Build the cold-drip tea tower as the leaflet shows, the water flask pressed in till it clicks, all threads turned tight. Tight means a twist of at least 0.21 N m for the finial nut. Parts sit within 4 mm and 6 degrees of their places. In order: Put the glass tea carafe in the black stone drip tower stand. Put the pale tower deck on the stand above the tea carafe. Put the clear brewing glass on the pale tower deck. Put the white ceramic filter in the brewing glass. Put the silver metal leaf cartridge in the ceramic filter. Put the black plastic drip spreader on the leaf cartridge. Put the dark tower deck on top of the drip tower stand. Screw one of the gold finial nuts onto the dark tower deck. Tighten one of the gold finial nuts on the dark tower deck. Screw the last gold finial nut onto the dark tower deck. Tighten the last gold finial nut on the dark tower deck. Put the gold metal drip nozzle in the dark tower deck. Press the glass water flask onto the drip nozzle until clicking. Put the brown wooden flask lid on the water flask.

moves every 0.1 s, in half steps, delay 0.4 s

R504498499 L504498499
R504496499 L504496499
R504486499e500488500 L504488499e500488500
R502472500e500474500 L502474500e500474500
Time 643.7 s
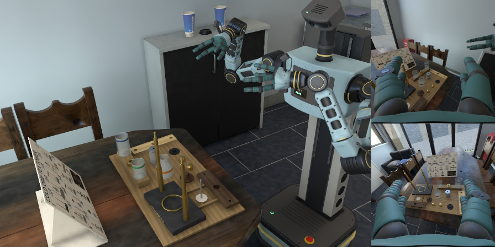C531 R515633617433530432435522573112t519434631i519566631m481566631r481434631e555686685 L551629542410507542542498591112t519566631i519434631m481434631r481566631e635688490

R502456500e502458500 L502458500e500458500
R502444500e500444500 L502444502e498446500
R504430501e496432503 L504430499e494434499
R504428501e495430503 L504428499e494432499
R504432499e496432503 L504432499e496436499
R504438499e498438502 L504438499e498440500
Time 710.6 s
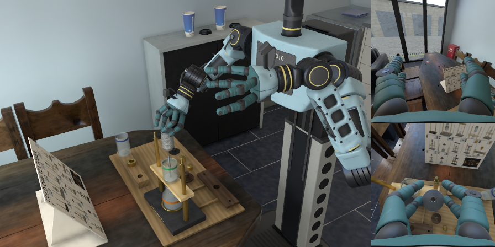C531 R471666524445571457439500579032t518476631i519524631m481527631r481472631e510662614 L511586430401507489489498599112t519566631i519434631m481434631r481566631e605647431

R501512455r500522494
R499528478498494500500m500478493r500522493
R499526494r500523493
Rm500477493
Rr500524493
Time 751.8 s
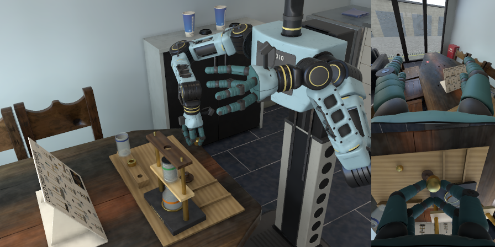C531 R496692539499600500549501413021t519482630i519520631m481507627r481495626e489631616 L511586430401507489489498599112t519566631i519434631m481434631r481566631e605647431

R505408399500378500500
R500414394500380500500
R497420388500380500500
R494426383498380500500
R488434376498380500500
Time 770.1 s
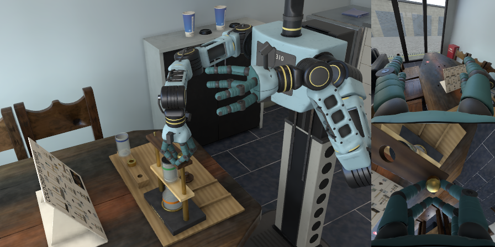C531 R484668478500600500585500447021t518482631i519519631m481505626r481493627e496617554 L511586430401507489489498599112t519566631i519434631m481434631r481566631e605647431

R508498527500664500500i498478491
R514498526500664500500i498478491
R517498523500664500500i498478491
R522498518500664500500i498478491e497516513
R524498515498664500500i498478491e497516507
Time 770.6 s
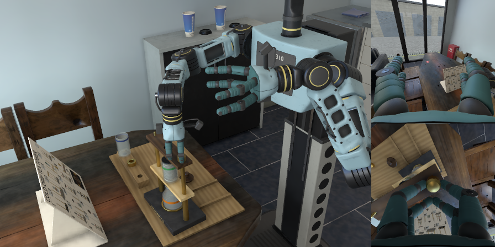C531 R482668482499600500492500400021t518482631i519519631m481505626r481493627e493619558 L511586430401507490489498599112t519566631i519434631m481434631r481566631e605647431

R526500509498664500500i498478491e501516504
R527500504498662500500i498478491e504516497
R526498499498662500500i498478491
R523498493500662498500i498478491
R520498488500660498500t500511496i498483494m500495498r500505498
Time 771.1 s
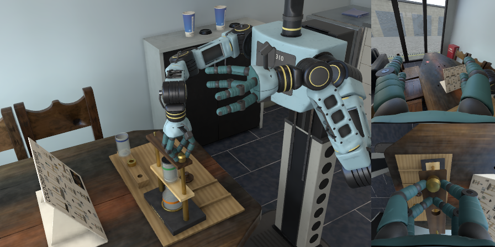C531 R484668486499600500407500463021t518482631i519519631m481505626r481493627e492622562 L511586430401507490489498599112t519566631i519434631m481434631r481566631e605647431

R516498488500638500500t500504499i499494498m500498499r500502499
R511498492500606500500t500499500i500501500m500501500r500499500
R505500497500552502500t500497500i500503500m500503500r500497500
R501500504498500500500t500495500i500505500m500505500r500495500e498496500
R496500511500440500500t500492499i500508499m500514502r500488502e492488510
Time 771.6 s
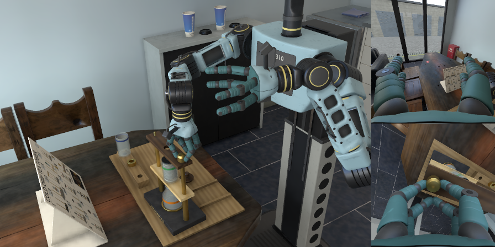C531 R489668485500600500425500566021t519482631i519519631m481505627r481493627e493626561 L511586430401507489489497599112t519566631i519434631m481434631r481566631e605647431

R491498516500394500500t500495500i500504500m500515504r500487503e487484517
R485498517500362500500m500513504r500489503e487482515
R481498516500348500500m500509502r500493502
R478498513500340500500i500499500m500505501r500495501
R477498509500338500500
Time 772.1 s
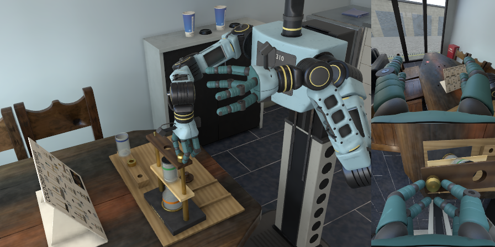C531 R490668484500600500451499587031t518477631i519524631m481511627r481487628e494627559 L511586430401507489489498599112t519566631i519434631m481434631r481566631e605647431

R476498503500336500500
R477500499500338500500
R480498492502336500500m500501500e505480485
R483498485500336500500e507476482
R486498482500336500500e509476476
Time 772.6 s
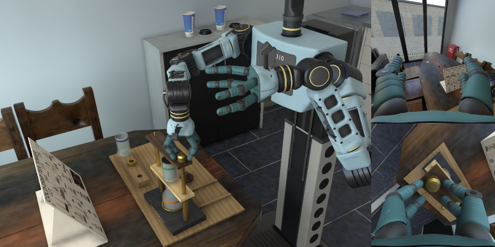C531 R486668486499600500400499506036t518474631i519526631m481524631r481475631e492624562 L511586430401507490489498599112t519566631i519434631m481434631r481566631e605647431

R490498480500338500500e513480473
R495498478500338500500e516486470
R501498477500336500500e518488470
R508498478500336500500e518488470
R512500481500336500500e516488478
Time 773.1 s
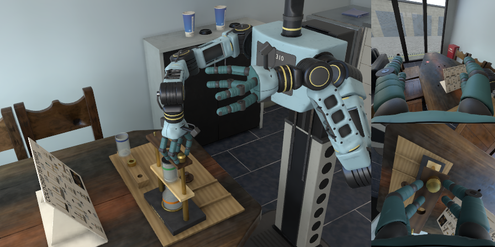C531 R482668484500600500450500413036t518474631i519526631m481525631r481475631e492620560 L511586430401507489489498599112t519566631i519434631m481434631r481566631e605647431

R517500484500336500500
R522498487500336500500
R523498493500338500500
R526498499500338500500
R527500504500338500500e498498502
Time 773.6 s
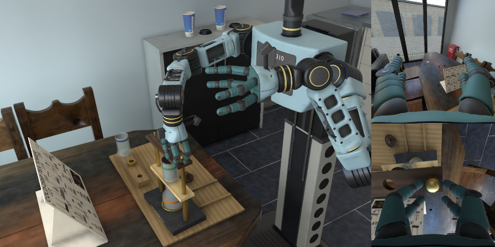C531 R482668479500600500555500416036t518474631i519526631m481525631r481475631e495617555 L511586430401507489489498599112t519566631i519434631m481434631r481566631e605647431

R526500509500336500500e495494505
R524498515500336500500e490496512
R520498518500340500500t500507500i500493500m500494500r500505500e489496515
R517498521500354500500t500503499i500497499m500498500r500501500e488500519
R512498520500376498500t500506498i500491497m500491498r500508498e489498517
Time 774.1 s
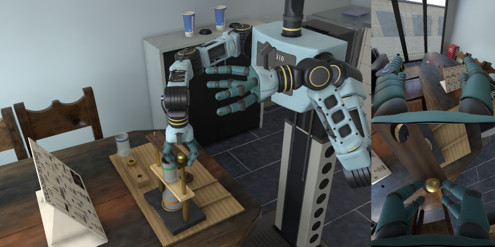C531 R487668477500600501599500512036t518474631i519526631m481525631r481475631e496617553 L511586430401507489489498599112t519566631i519434631m481434631r481566631e605647431

R508498517500414498500t500505500i500494500m500495500r500504500
Rt500504501i500496501
Rt500498501i500503501m500497501r500502501
Rm500496501r500503501
Rr500504500
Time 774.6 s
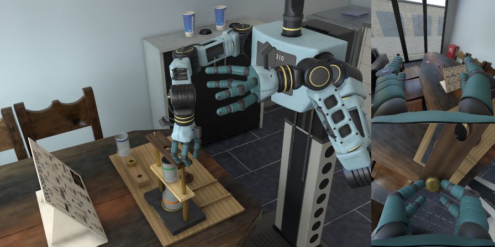C531 R490668480499600500540500591026t519478630i519521631m481522631r481477630e494616557 L511586430401507490489498599112t519566631i519434631m481434631r481566631e605647431

Rt500503499i500497499m500498499r500501499
Rt500508498i500488497m500492497r500507497
R500500502500508500500t500513496i500481494m500486493r500514494
R500500498500530500500t500514495i500480492m500484492r500516493
R498498492500562500500m500488494r500512495
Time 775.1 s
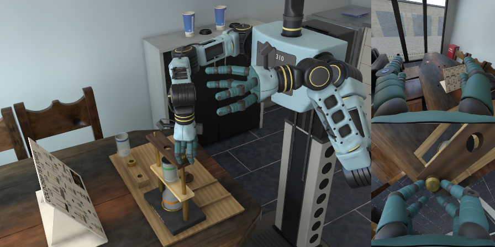C531 R491668481500600500521500598028t519478631i519522631m481515631r481483631e493616558 L511586430401507489489498599112t519566631i519434631m481434631r481566631e605647431

R493498487500602500500t500514496
R489498486500632500500i500480493m500492497
R485498487498652502500i500480492e514498477
R480500490498658502500e512498479
R478500494498662502500e509496486
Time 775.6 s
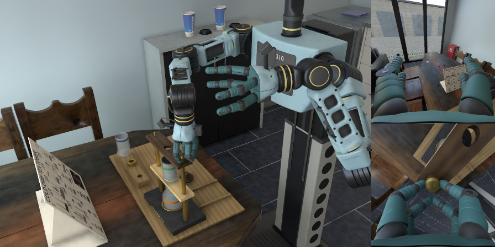C531 R490668480500600500539500592021t518481630i519518631m481505627r481493627e494616557 L511586430401507489489498599112t519566631i519434631m481434631r481566631e605647431

R476500501498662500500
R475500505500664500500
R476500511500664500500
R479500517500664500500
R482498522498662502500e489506517
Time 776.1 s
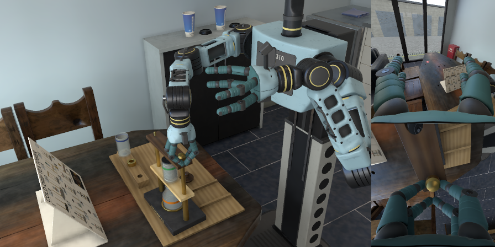C531 R487668477499600500599501516020t518481631i519518631m481505627r481493627e496616554 L511586430401507489489498599112t519566631i519434631m481434631r481566631e605647431

R487500525498662500500e486504519
R492500528500662500500
R498500529500664500500
R504500530500664500500
R508500529500664500500
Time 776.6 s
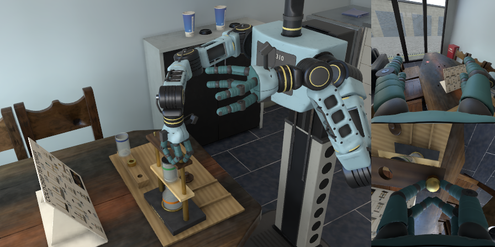C531 R482668479500600500558500419020t518482631i519518631m481505627r481493627e496618554 L511586430401507490489498599112t519566631i519434631m481434631r481566631e605647431

R514498526498664500500e488516523
R519500523500664500500e492512520
R522498518500662500500
R525500513500662500500
R526500509500662500500
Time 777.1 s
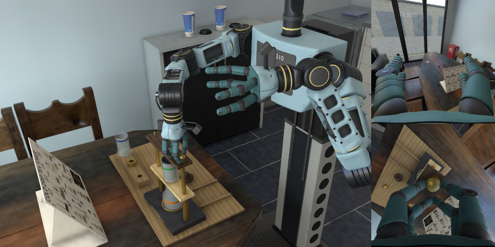C531 R482668484500600500453500412020t518482631i519518631m481505627r481493627e493620559 L511586430401507490489498599112t519566631i519434631m481434631r481566631e605647431

R527500503500664500500
R526500497498664500500
R525500491498664500500e511514483
R520500488498654500500t500508497i500488496m500495498r500505498
R516500488500630500500t500501500i500498500m500499500r500501500
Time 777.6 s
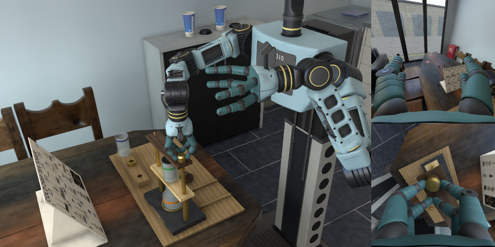C531 R486668486500600500400500502020t518482631i519518631m481505627r481493627e491623562 L511586430401507490489498599112t519566631i519434631m481434631r481566631e605647431

R511500492500590500500t500498500i500502500m500502500r500498500
R504500499500538500500t500496500i500504500m500504500r500496500
R499498506500482500500t500492500i500507500m500512501r500490501
R495498513500426500500i500508500m500515503r500488503
R489498517500384500500t500497500i500504500m500514503r500488503
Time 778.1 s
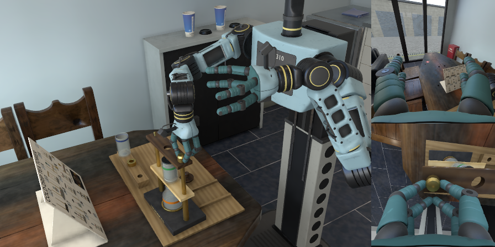C531 R490668484500600500449500586022t518481631i519519631m481505628r481492628e493626560 L511586430401507489489498599112t519566631i519434631m481434631r481566631e605647431

R483498518500358500500i500501500m500510502r500491502e487482515
R479498515500346500500m500506501e488480513
R478498511500342500500m500504501e489476508
R475500507500340500500r500498501
R476500501500338500500
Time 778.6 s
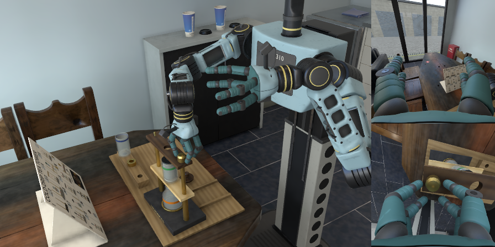C531 R489668485499600500427499569037t518473631i519527631m481520630r481479630e493627560 L511586430401507490489498599112t519566631i519434631m481434631r481566631e605647431

R476498495500338500500m500501500
R480498490500338500500
R483498485500338500500
R488500482500338500500e511480473
R492498479500338500500e514480468
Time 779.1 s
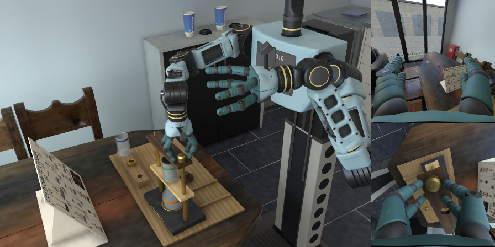C531 R485669486500600500405500469036t518474631i519526631m481525631r481475631e491623562 L511586430401507489489498599112t519566631i519434631m481434631r481566631e605647431

R497498478500338500500e516482470
R503498477500338500500e518484470
R510498478500338500500e519486472
R514500481500338502500e516488478
R518500486500340500500
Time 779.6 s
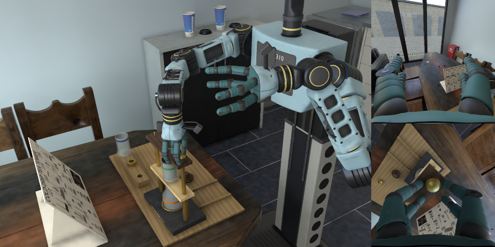C531 R481669482500600500484500401036t518474631i519526631m481525631r481475631e493620559 L511586430401507489489498599112t519566631i519434631m481434631r481566631e605647431

R522498489500340500500
R523498493500340500500
R526498499500338500500
R527500504500338500500e498496500
R526500509500338500500e494494509
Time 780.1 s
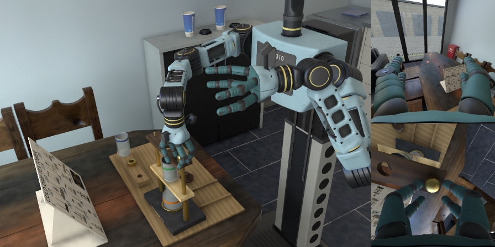C531 R483669478500600501581501441036t518474631i519526631m481525631r481475631e496617554 L511586430401507489489498599112t519566631i519434631m481434631r481566631e605647431

R524498515500338500500e489494517
R520498518500344498500t500510500i500490500m500490500r500510500e489500517
R517498521500360498500t500503499i500495499m500496499r500505499e488498519
R510498518500388498500t500502500i500497500m500498500r500503500
R507500515500428500500t500501500i500499500m500495500r500506500
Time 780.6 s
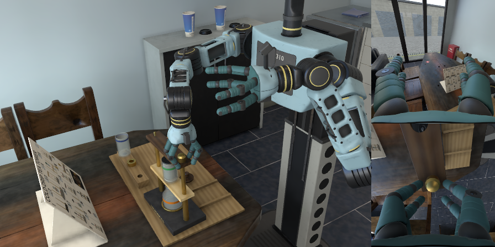C531 R488669477499600500589500545036t518474631i519526631m481525631r481475631e496616554 L511586430401507490489498599112t519566631i519434631m481434631r481566631e605647431

Rt501500500m500496500r500505500
Rm500495500r500505500
Rt500503499i500496499m500497499r500504499
R500498502t500508498i500488496m500490496r500510496
Rt500513496i500481493m500484493r500516493
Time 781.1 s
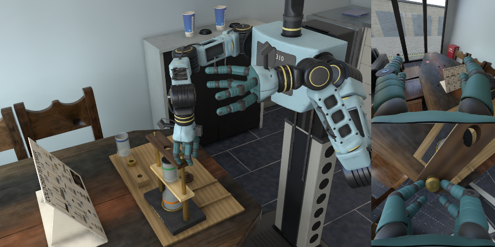C531 R491669480500600500530500595026t518479631i519521631m481519631r481482631e493616557 L511586430401507490489498599112t519566631i519434631m481434631r481566631e605647431

Rt500513495i500481492m500484493r500516492
R500498502500502500500t500513496i500480492r500511495
R500498500500518500500
R500498498500540500500
R496498493500576500500
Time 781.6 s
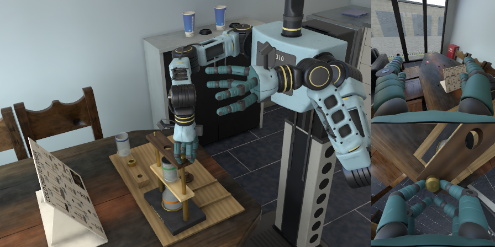C531 R491669480500600500527500596021t519481630i519518631m481507627r481494627e493616557 L511586430401507489489498599112t519566631i519434631m481434631r481566631e605647431

R491498488500610500500
R485498487500636500500
R481498490498648502500e512498481
R478498492498652502500
R477498497498652502500
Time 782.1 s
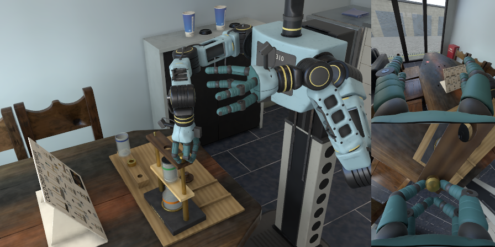C531 R490669479500600500549500587020t519482631i519518631m481507627r481495627e494616556 L511586430401507489489498599112t519566631i519434631m481434631r481566631e605647431

R476498503500652500500
R477498507500652500500
R478498511500652500500e500500502
R481498516500652502500
R484498520498652502500
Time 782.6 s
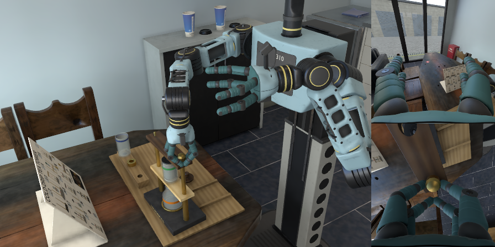C531 R486669477499600500600501506020t519482631i519518631m481507627r481495627e496617553 L511586430401507489489498599112t519566631i519434631m481434631r481566631e605647431

R487498525498654500500
R491498526498654500500
R496498527500654500500e488508521
R502498528500652500500e488508519
R506498527500652500500e488510523
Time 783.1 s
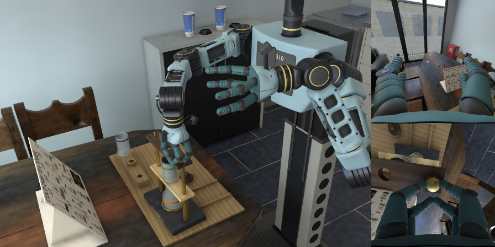C531 R482669479499600500556501417020t519482631i519518631m481507627r481495627e496617554 L511586430401507490489498599112t519566631i519434631m481434631r481566631e605647431

R509498523498632500500e490510519
R510498518498608500500
R509498512500570500500
R504498507500540498500
hold
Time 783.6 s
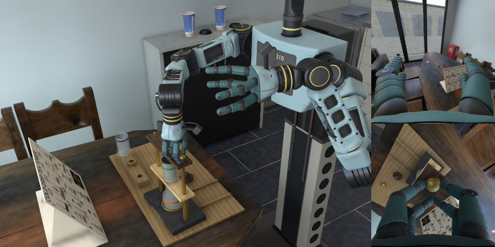C531 R482669484499600500458500409020t519482631i519518631m481507627r481495627e493620559 L511586430401507490489498599112t519566631i519434631m481434631r481566631e605647431

R501498504
hold
hold
Rt500516494i500476489m500487494r500513493
R500496502t500526487i500463477m500475483r500525482
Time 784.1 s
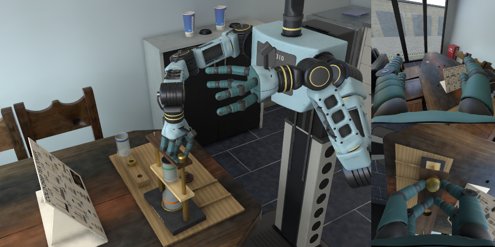C531 R483669485500600500426500433020t519482631i519518631m481507627r481495627e492621561 L511586430401507489489498599112t519566631i519434631m481434631r481566631e605647431

R502496502500502500500t500531482i500456469m500468475r500531474
R502496502500504500500i500456468r500531474
Rt500531482i500456468m500468475r500532474
R503496504498506500500
R503496504498512500500
R503496504500520500500
R505496505500532500500
R505496505500540500500
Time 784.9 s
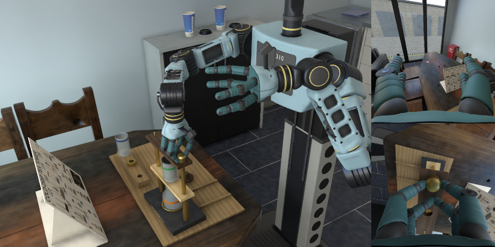C531 R483669485500600501425500434019t519483630i519517631m481505627r481496627e492621561 L511586430401507489489498599112t519566631i519434631m481434631r481566631e605647431

R508496507498548500500
R508496507498550500500
R509496506500552500500
R509496504500552500500
R509496504500552500500e500500502
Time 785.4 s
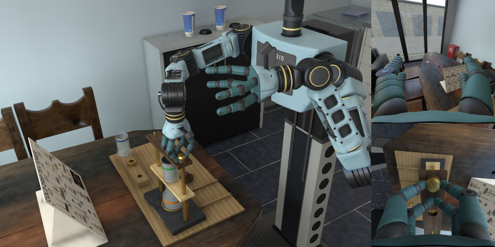C531 R483669486499600501414500448019t519482630i519517631m481505627r481496627e492622561 L511586430401507489489498599112t519566631i519434631m481434631r481566631e605647431

R509496504498552500500
R509496504498552500500
R509496502498552500500
R509496502500554498500
R509496502500554498500
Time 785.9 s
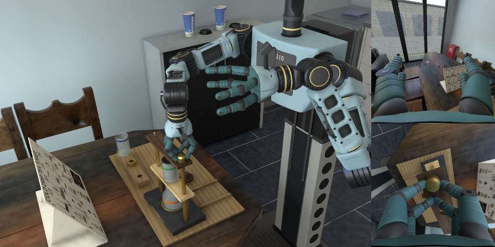C531 R485669486499600501402499480019t519483630i519517631m481505627r481496627e492623562 L511586430401507489489498599112t519566631i519434631m481434631r481566631e605647431

R508496500500552500500
R508496500498550500500
R506496501498538500500
hold
hold
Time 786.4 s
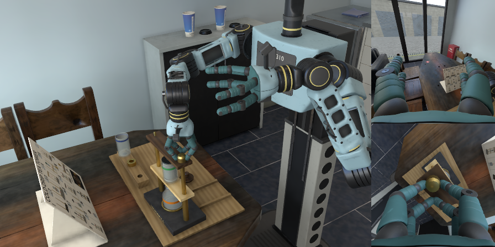C531 R487669486500600501401500515019t518483630i519517631m481505627r481496627e492624562 L511586430401507489489498599112t519566631i519434631m481434631r481566631e605647431

hold
R501498504500500500500
hold
Ri499455468
Ri499455468
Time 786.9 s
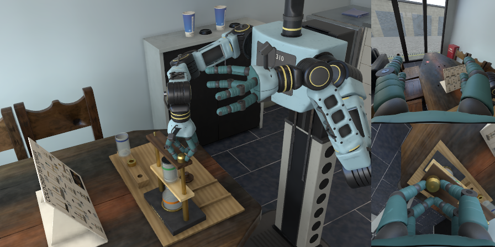C531 R488669486500600500406500534019t518483630i519517631m481505627r481496627e492625562 L511586430401507489489498599112t519566631i519434631m481434631r481566631e605647431

Ri499455468
Rt501528485i499458472m500471478r500529477
Rt501514495i499479491m500485492r500515492
Rt500499500i500501500m500501500r500499500
Rt500497500i500503500m500503500r500497500
Rt500496500i500504500m500504500r500496500
Rt500489500i500511500m500515502r500483502
Rt501488500m500517503r500482503
Rt501494500i500506500m500516503r500483503
Rm500511502r500489502
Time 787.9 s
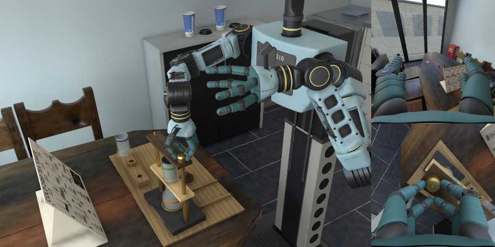C531 R488669486500600500406500533024t518480630i519520631m481508627r481493627e492625562 L511586430401507489489498599112t519566631i519434631m481434631r481566631e605647431

hold
hold
Rr500498500
Rm500501500
hold
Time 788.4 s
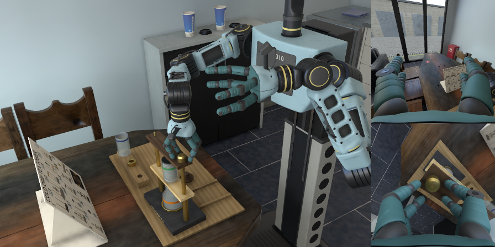C531 R487669486500600500406500533043t519470631i519529631m481526631r481474631e492625562 L511586430401507489489498599112t519566631i519434631m481434631r481566631e605647431

hold
R500484502
R501468504
R502442508500498500500
R504428518500494500500e489460506
R507434543500486500500e475454538
R509454572500476500500e465458567
R508490605500466500500e459480598
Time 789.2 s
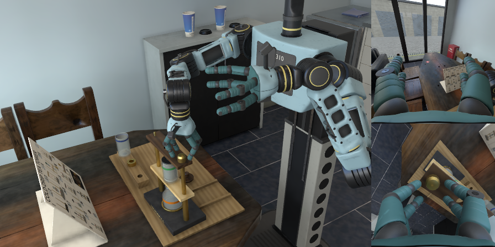C531 R487666486500600500406500533042t519470631i519529631m481529631r481471631e492624562 L511586430401507489489498599112t519566631i519434631m481434631r481566631e605647431

R504522626500458500500e463504618
R502552636502456498500e473528632
R498568637502454498500e484534636
R495580632502456498500
R494588628502456500500
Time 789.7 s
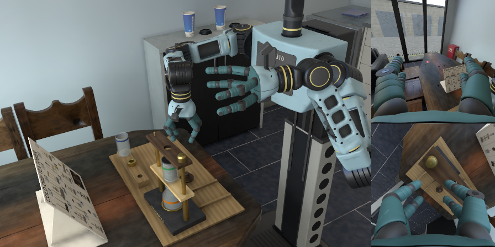C531 R488657497499600499402499520042t519470631i519529631m481529631r481471631e487617570 L511586430401507490489498599112t519566631i519434631m481434631r481566631e605647431

R491594624502458500500
R491598622502458498500
R490600619502460498500
R490600617502460500500
R489602615502462500500
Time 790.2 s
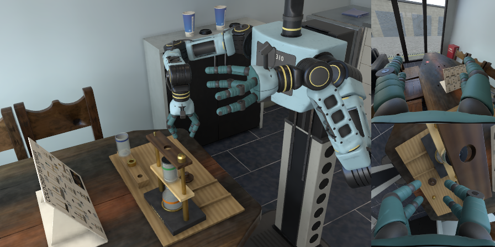C531 R487671522499600499400499490042t519470631i519529631m481529631r481471631e483623596 L511586430401507490489498599112t519566631i519434631m481434631r481566631e605647431

R489602613502462500500
R486604611502462500500
R486604609500462500500
R486606607500464500500
R486606607500464500500
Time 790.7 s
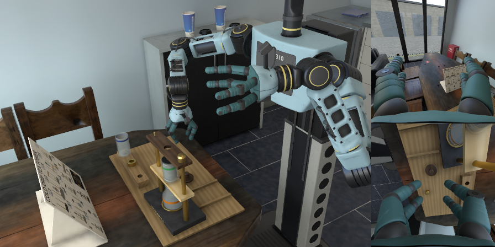C531 R485691545500600499407499464042t519470631i519529631m481529631r481471631e489628620 L511586430401507490489498599112t519566631i519434631m481434631r481566631e605647431

R485608605500464502500
R485606603500464502500
R489604586500470502500
R492596567500478502500
R496576542
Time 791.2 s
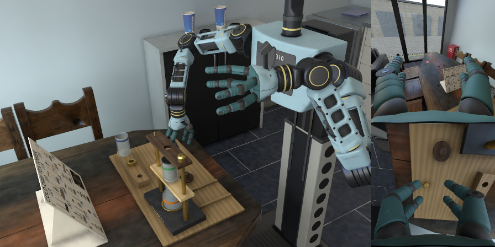C531 R482712566501600499419500442042t519470631i519529631m481529631r481471631e498629634 L511586430401507490489498599112t519566631i519434631m481434631r481566631e605647431

R498550521500494500500
R502526508
hold
hold
hold
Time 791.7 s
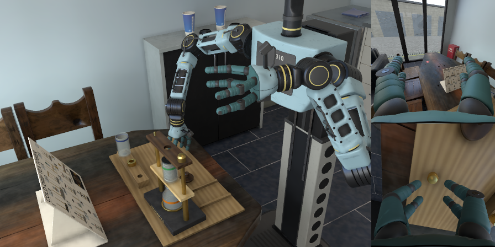C531 R479731580500600500430500429042t519470631i519529631m481529631r481471631e502631638 L511586430401507490489498599112t519566631i519434631m481434631r481566631e605647431

R500500500
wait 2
R498504500500498502500
R496512499
R496526499
R498536498
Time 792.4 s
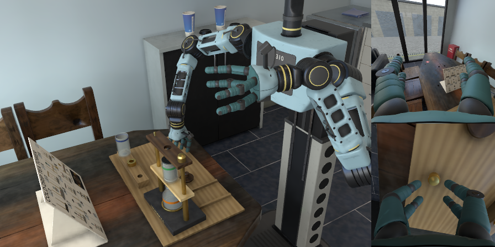C531 R479733581501600500430500428042t519471631i519529631m481529631r481471631e502632637 L511586430401507489489498599112t519566631i519434631m481434631r481566631e605647431

R500536500
R502526500
R502516502
hold
hold
